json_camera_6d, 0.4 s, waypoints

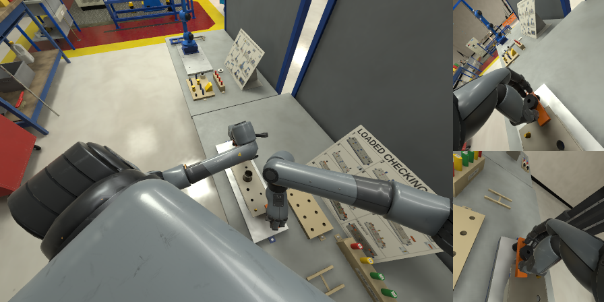R 178 234 604, 0 55 83, -6 83 -55, 40, tips 16 18 124, 26 75 124, 6 75 124, -13 40 67. L 54 -48 791, 0 55 84, 21 82 -53, 41, tips 17 -18 123, 26 -75 124, 6 -75 124, -13 -40 66. Base. Camera 728, 0 -55 -83
{"right": {"position": [0.178, 0.234, 0.604], "rotation": [0.998, 0.049, -0.031, -0.058, 0.831, -0.553], "gripper": 0.040, "thumb": [0.016, 0.018, 0.124], "index": [0.026, 0.075, 0.124], "middle": [0.006, 0.075, 0.124], "ring": [-0.013, 0.040, 0.067]}, "left": {"position": [0.054, -0.048, 0.791], "rotation": [0.978, -0.174, 0.115, 0.209, 0.819, -0.534], "gripper": 0.041, "thumb": [0.017, -0.018, 0.123], "index": [0.026, -0.075, 0.124], "middle": [0.006, -0.075, 0.124], "ring": [-0.013, -0.040, 0.066]}, "base": [0.000, 0.000, 0.000]}

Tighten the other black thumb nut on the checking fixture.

{"right": {"position": [0.178, 0.235, 0.604], "rotation": [0.992, 0.110, -0.067, -0.129, 0.825, -0.550], "gripper": 0.012, "thumb": [0.017, 0.029, 0.123], "index": [0.025, 0.066, 0.125], "middle": [0.006, 0.066, 0.125], "ring": [-0.013, 0.040, 0.067]}, "left": {"position": [0.054, -0.048, 0.791], "rotation": [0.991, -0.109, 0.073, 0.131, 0.831, -0.541], "gripper": 0.020, "thumb": [0.017, -0.029, 0.123], "index": [0.025, -0.067, 0.124], "middle": [0.006, -0.066, 0.124], "ring": [-0.013, -0.040, 0.066]}, "base": [0.000, 0.000, 0.000]}
